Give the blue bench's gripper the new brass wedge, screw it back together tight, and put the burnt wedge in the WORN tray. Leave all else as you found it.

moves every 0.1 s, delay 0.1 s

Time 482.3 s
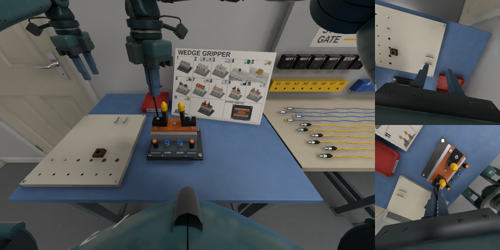C543 R477544330496600495572500431004e544490295 L410546368499600500501500600043e403509295 E500543

R500504500501502500500
R500508499501504500500
R501509500500504500500
R501507500500507500500
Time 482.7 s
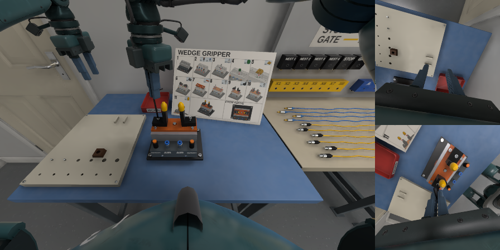C543 R477547330496600496569500428004e545490295 L410546368499600500501500600043e403509295 E500543

R501504499500523500500
R501502499500539499500
R501502499500546499500
R501501498500547499500
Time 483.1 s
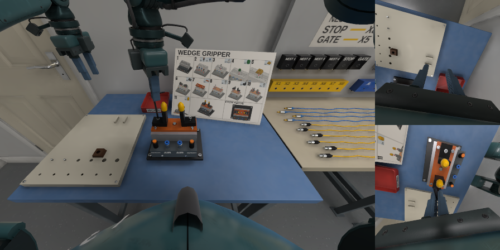C543 R478547329494600499527500404004e545487292 L410546368499600500501500600043e403509296 E500543

R500501498500548500500e492485483
R500500498500541500500
R500495500500504499500
R500490502500466499500
